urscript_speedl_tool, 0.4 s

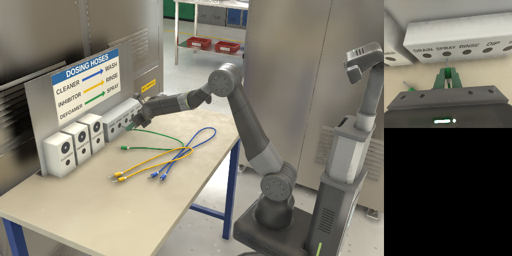R -261 819 1501, -64 71 30, 42 0 91, 14. Base. Camera 1693, 2 48 88, 100 -3 0

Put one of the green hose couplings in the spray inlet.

speedl(in_tool([0.021, 0.000, 0.011, 0.01, 0.01, -0.01]), a=5)
rq_move(255)
set_base([0.000, 0.000, 0.000])
